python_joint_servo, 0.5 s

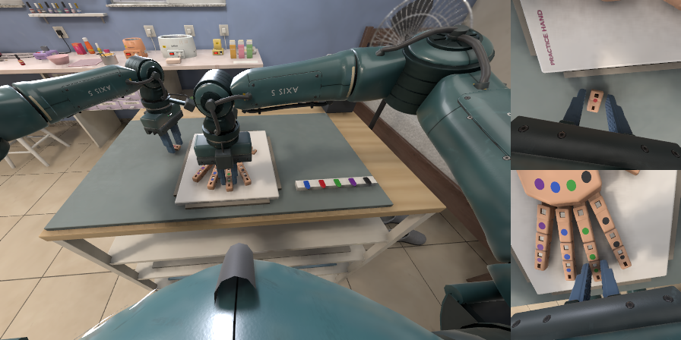R joints 105 9 -100 94 -76 81 80, 407 37 48, 0 1 -100, 4 -100 -1, 16. L joints 95 32 -95 69 -85 89 -71, 575 211 34, 1 0 -100, -95 31 -1, 33. Torso joints 266. Base. Head -4 45. Camera 109 -6 376, 70 -5 -71, -8 -100 0
right.servo_j([1.829, 0.155, -1.753, 1.641, -1.324, 1.407, 1.402])
right.gripper.move(0.016)
left.servo_j([1.662, 0.557, -1.663, 1.204, -1.485, 1.552, -1.244])
left.gripper.move(0.033)
torso.move(0.266)
base.move(0.000, 0.000, 0.000)
head.move(-0.077, 0.793)

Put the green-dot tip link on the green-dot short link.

right.servo_j([1.824, 0.155, -1.759, 1.650, -1.332, 1.399, 1.401])
right.gripper.move(0.031)
left.servo_j([1.661, 0.558, -1.663, 1.204, -1.486, 1.551, -1.245])
left.gripper.move(0.000)
head.move(-0.075, 0.792)
